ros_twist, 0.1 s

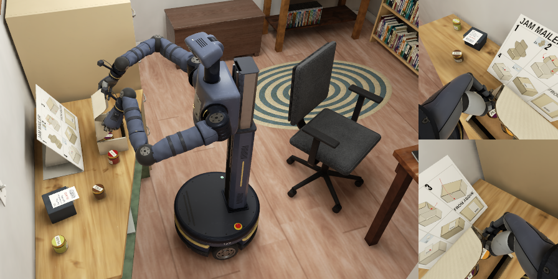R 575 -246 197, 37 59 -72, 47 -79 -41, 4, tips 18 37 125, 23 58 127, 4 55 126, -12 51 121, -28 50 109. L 563 -52 196, 36 -58 -73, -47 -79 40, 3, tips 20 -33 126, 21 -52 126, 5 -50 124, -12 -48 120, -28 -49 110. Base. Camera 411 1488 1513, -17 -70 -69, -98 22 1

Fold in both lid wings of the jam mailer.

right_twist: {linear: {x: -0.098, y: -0.012, z: -0.092}, angular: {x: 0.08, y: -0.90, z: 0.06}}
right_gripper: {position: 0.000}
right_thumb: {thumb_x: 0.000, thumb_y: 0.000, thumb_z: 0.000}
right_index: {index_x: 0.000, index_y: 0.000, index_z: 0.000}
right_middle: {middle_x: 0.000, middle_y: 0.000, middle_z: 0.000}
right_ring: {ring_x: 0.000, ring_y: 0.000, ring_z: 0.000}
right_little: {little_x: 0.000, little_y: 0.000, little_z: 0.000}
left_twist: {linear: {x: -0.099, y: 0.000, z: -0.093}, angular: {x: 0.08, y: -0.86, z: -0.04}}
left_gripper: {position: 0.000}
left_thumb: {thumb_x: 0.000, thumb_y: 0.000, thumb_z: 0.000}
left_index: {index_x: 0.000, index_y: 0.000, index_z: 0.000}
left_middle: {middle_x: 0.000, middle_y: 0.000, middle_z: 0.000}
left_ring: {ring_x: 0.000, ring_y: 0.000, ring_z: 0.000}
left_little: {little_x: 0.000, little_y: 0.000, little_z: 0.000}
cmd_vel: {linear: {x: 0.000, y: 0.000}, angular: {z: 0.00}}
